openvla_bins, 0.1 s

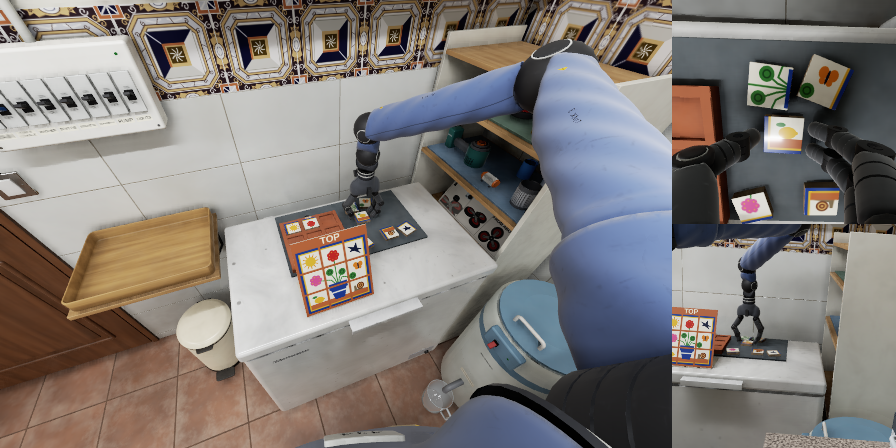R 104 -45 1053, 0 70 72, 95 -22 21, 60, tips 0 -42 176, 15 40 178, -15 41 178. Base. Camera 764, 0 -70 -72

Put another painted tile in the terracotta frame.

128 129 130 128 128 128 86 128 129 128 128 128 128 128 128 128 128 128 128
